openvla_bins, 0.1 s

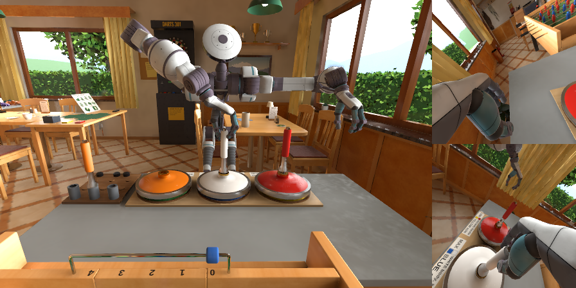R 33 -46 911, -1 96 29, 99 4 -10, 27, tips 20 36 153, 30 86 155, 5 81 154. L 606 -79 965, 0 95 30, -35 -28 89, 50, tips 22 -23 153, 30 -93 154, 6 -93 154. Base. Camera 505, 1 -96 -29

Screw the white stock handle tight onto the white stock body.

128 128 128 128 128 128 64 128 126 128 128 130 128 128 130 128 128 128 128 128 128 128 107 128 128 128 128 128 128 128 128 128 128 128 128
